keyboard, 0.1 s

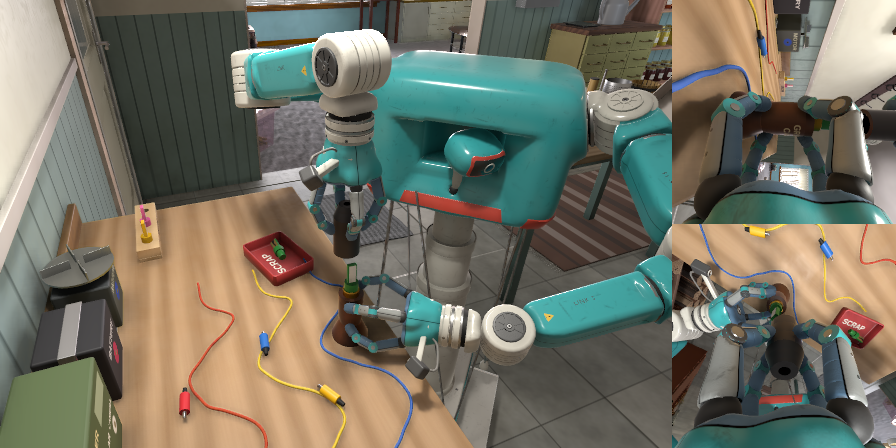R 17 326 518, 0 100 -1, -24 1 97, 29, tips 0 -21 122, 22 0 122, 0 22 122, -21 0 122. L 33 467 500, -95 7 31, -27 -69 -67, 44, tips 0 29 122, 28 0 123, 0 -28 123, -32 0 122. Base. Camera 521, 0 53 85, 100 -1 0

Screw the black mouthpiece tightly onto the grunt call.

R> d2 f6 s3 x15 L> x15
